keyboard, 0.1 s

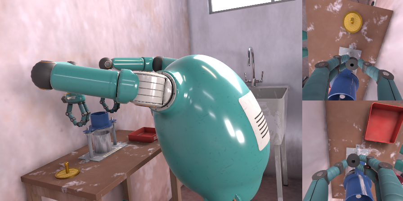R -240 271 1390, -2 100 -2, 92 1 -39, 20, tips 0 -19 145, 12 21 147, -12 15 146. L -349 271 1166, 0 100 -1, -92 0 39, 20, tips 0 19 145, 12 -15 146, -12 -20 147. Base. Camera 454, -2 17 98, 99 10 0

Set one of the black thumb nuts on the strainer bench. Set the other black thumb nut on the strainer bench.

R> a3 f8 w18 e2 x15 L> a9 f11 s10 e2 x15
